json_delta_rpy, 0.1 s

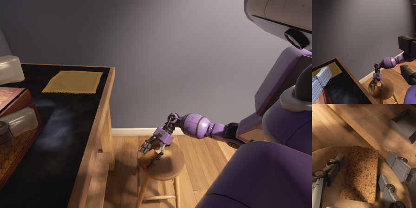R 529 -212 492, 10 73 -68, 99 -13 0, 79. L 449 235 1155, 21 -97 -11, -98 -21 1, 128. Camera 202 251 1251, 47 -67 -58, -78 -62 9

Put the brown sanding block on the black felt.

{"right": {"position": {"x": 0.0, "y": 0.1, "z": -0.3}, "grip": 0.33}}
